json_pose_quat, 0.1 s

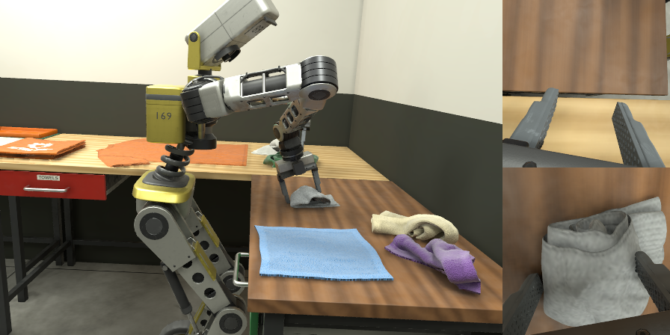R 353 -71 832, 32 5 -95, 94 14 32, 91. L 368 291 919, -10 -46 -88, -98 22 0, 55. Base. Camera 135 -1266 1184, 5 97 -22, 100 -4 5
{"right": {"position": [0.353, -0.071, 0.832], "rotation": [0.107, 0.646, 0.746, 0.123], "gripper": 0.091}, "left": {"position": [0.368, 0.291, 0.919], "rotation": [0.188, 0.605, -0.759, 0.152], "gripper": 0.055}, "base": [0.000, 0.000, 0.000]}

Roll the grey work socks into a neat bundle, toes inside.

{"right": {"position": [0.357, -0.071, 0.830], "rotation": [0.111, 0.645, 0.746, 0.125], "gripper": 0.082}}
